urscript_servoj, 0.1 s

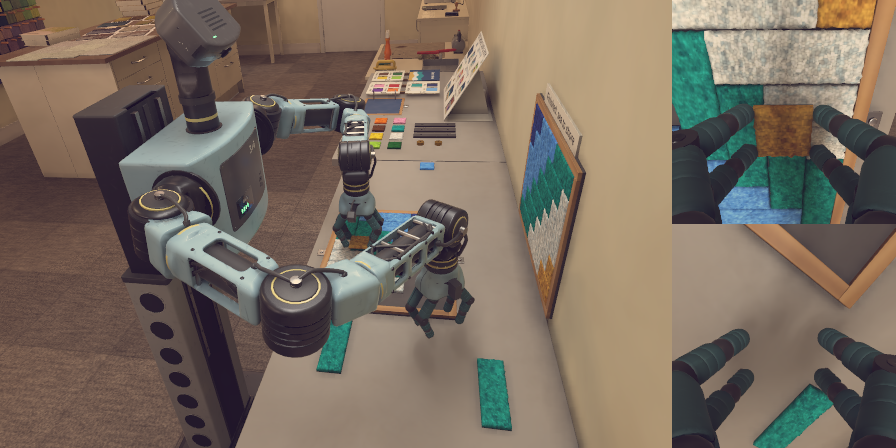R joints 81 33 -86 91 82 -86 22, 506 -110 62, 3 3 -100, 81 59 4, 51, tips 19 -34 131, 19 33 131, -19 33 131, -19 -34 131. L joints 70 54 -82 137 77 -94 82, 315 146 62, 0 1 -100, -100 1 0, 43, tips 19 29 131, 19 -30 131, -19 -30 131, -19 30 131. Torso joints 642. Base. Camera 480 -797 711, -19 82 -53, 98 18 -7
servoj([1.4117, 0.5702, -1.5075, 1.5845, 1.4292, -1.5082, 0.3844]) # right
rq_move(139) # right
set_thumb([0.019, -0.034, 0.131]) # right
set_index([0.019, 0.033, 0.131]) # right
set_middle([-0.019, 0.033, 0.131]) # right
set_ring([-0.019, -0.034, 0.131]) # right
servoj([1.2283, 0.9375, -1.4244, 2.3977, 1.3357, -1.6411, 1.4243]) # left
rq_move(156) # left
set_thumb([0.019, 0.029, 0.131]) # left
set_index([0.019, -0.030, 0.131]) # left
set_middle([-0.019, -0.030, 0.131]) # left
set_ring([-0.019, 0.030, 0.131]) # left
set_torso([0.642])
set_base([0.000, 0.000, 0.0000])

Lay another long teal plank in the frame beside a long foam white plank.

servoj([1.4141, 0.5693, -1.4877, 1.3934, 1.4314, -1.5209, 0.4507]) # right
rq_move(138) # right
servoj([1.2284, 0.6631, -1.4414, 2.2973, 1.3132, -1.6868, 1.5964]) # left
rq_move(190) # left
set_thumb([0.019, 0.027, 0.131]) # left
set_index([0.019, -0.025, 0.130]) # left
set_middle([-0.019, -0.024, 0.130]) # left
set_ring([-0.019, 0.023, 0.130]) # left
set_base([0.000, 0.000, -0.0001])
